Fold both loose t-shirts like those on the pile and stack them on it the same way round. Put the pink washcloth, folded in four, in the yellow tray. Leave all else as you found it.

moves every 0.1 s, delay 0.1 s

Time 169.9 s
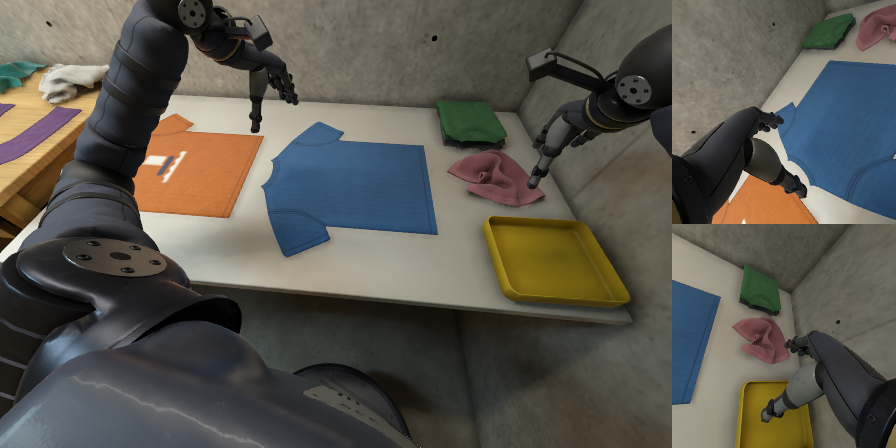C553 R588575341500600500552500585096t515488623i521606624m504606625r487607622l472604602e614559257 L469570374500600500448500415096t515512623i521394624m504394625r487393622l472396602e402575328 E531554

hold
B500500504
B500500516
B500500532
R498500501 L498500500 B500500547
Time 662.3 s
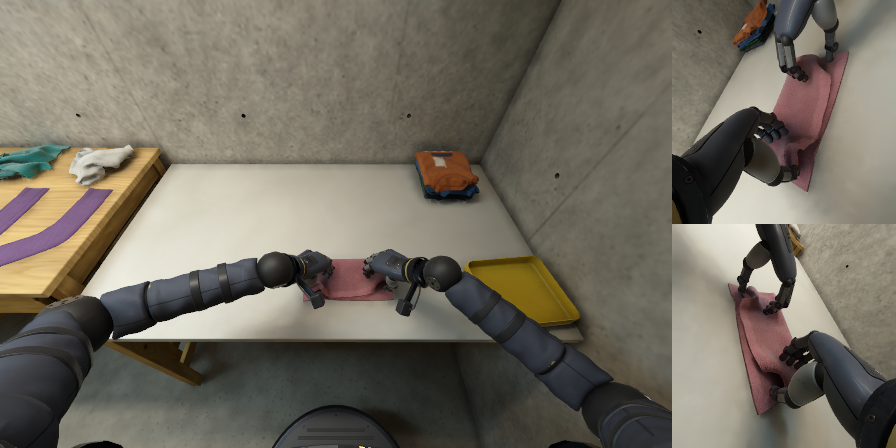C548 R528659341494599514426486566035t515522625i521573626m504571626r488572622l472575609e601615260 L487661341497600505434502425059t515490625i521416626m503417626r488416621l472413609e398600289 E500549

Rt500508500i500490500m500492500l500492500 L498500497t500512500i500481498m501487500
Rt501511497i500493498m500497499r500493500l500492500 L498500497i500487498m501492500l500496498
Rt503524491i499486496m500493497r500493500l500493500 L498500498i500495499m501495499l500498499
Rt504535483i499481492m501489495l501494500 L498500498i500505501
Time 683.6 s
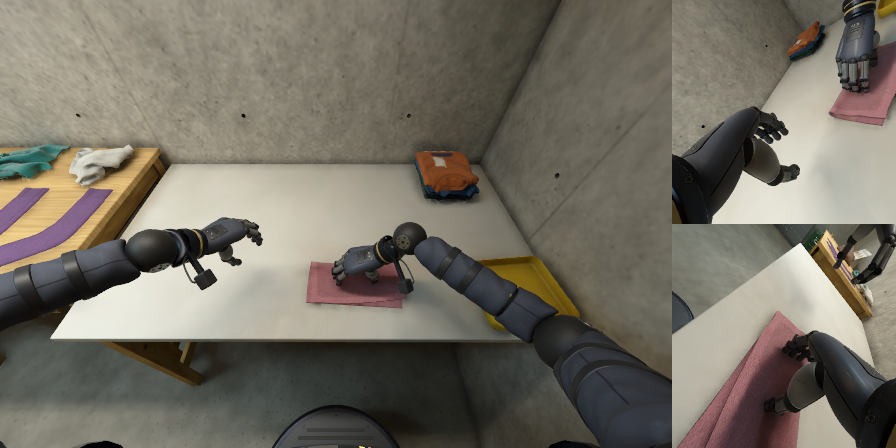C548 R513661342499600509400499501080t515499624i521594625m504594625r487595622l473596607e591609283 L444630346510597523440524424050t515486625i521420626m504421625r488420621l472418609e366571266 E500549

hold
Ri500499500m500499500r500499500l500501500
Rt500505500i500494500m500495500r500495500l500498501
Rl500497501
Rm500495500r500496500l500496502
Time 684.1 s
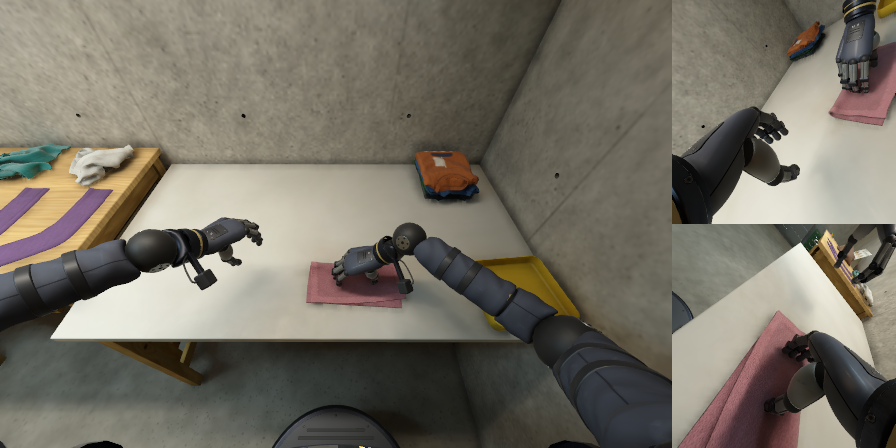C548 R513661342499600509400499501075t515501624i521591625m504591625r487591622l473594607e591609283 L444630346510597523440524424050t515486625i521420626m504421625r488420621l472418609e366571266 E500549

Rt500502500m500499500r500495500l500493502
Rt501518500i500490500m500496499r500494500l500493501
Rt502531498i499483500m500492499
Rt502533496i499482499m500490499r500496500l500497500
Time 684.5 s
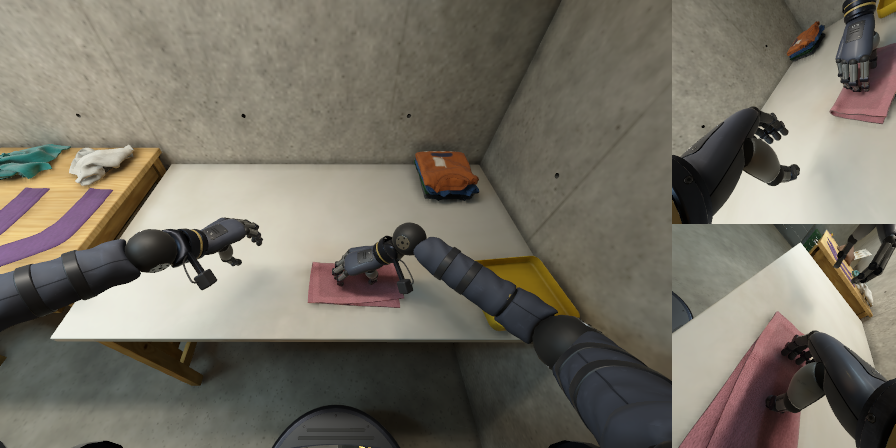C548 R513661342499600509400498501054t515515625i521582625m504586625r487585622l473586609e591609283 L444630346510597523440524424050t515486625i521420626m504421625r488420621l472418609e366571266 E500549

Rt502519497i500487499m500490500r500492500l500492500
Rt500506499i500490499m500490500r500487500l500487500
R501502499t500497501i500494500m500492500r500487500l500487500
R501502499t499495501m500494500r500490500l500491500
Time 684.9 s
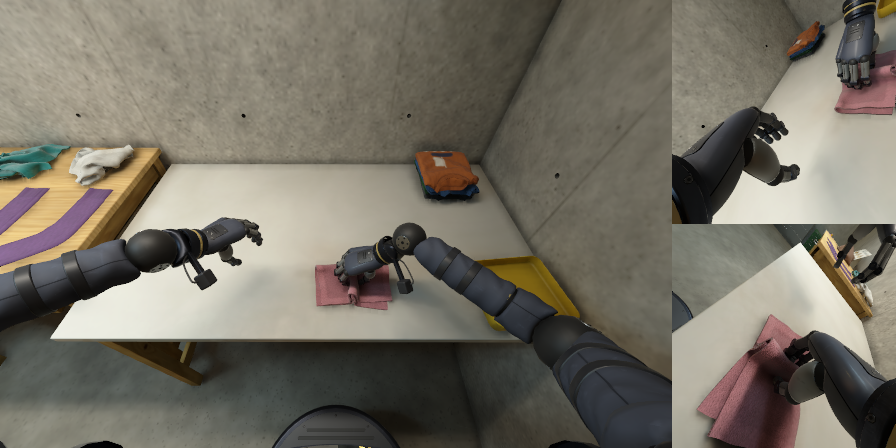C548 R513661342498600509400498501024t516532622i520568625m504574624r487572622l473574609e591609283 L444630346510597523440524424050t515486625i521420626m504421625r488420621l472418609e366571266 E500549

Rm500496500r500493500l500494500
Rt499495501r500495500l500496500
Rt500496501l500497500
Rt500496501
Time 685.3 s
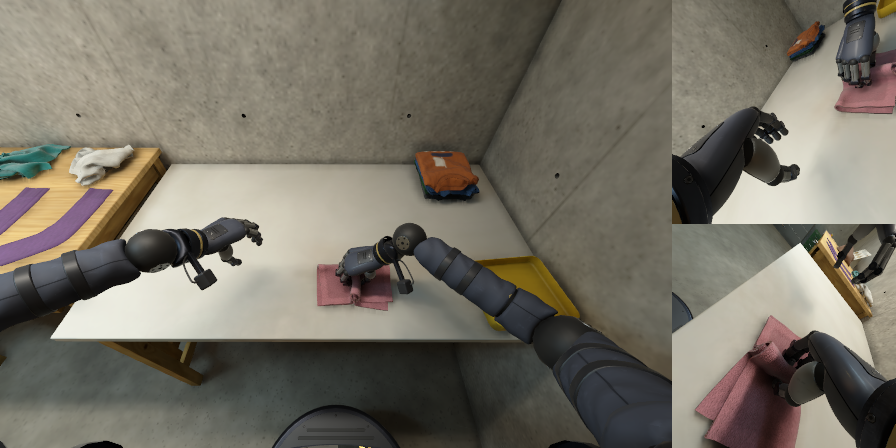C548 R513661342498600509400498501026t515527623i520567625m504570624r487565622l473567609e591609283 L444630346510597523440524424050t515486625i521420626m504421625r488420621l472418609e366571266 E500549

Rt500496501i501501501m500501501r500501500l500501500
Rt500491501i501507501m500505501r500508500l500508501
Rt500486501i501513501m500510501r500515500l500515500
Rt500486501i500514500m500511500r500515500l501513500
Rt500488501i500512500m500510500r500510500l500509499
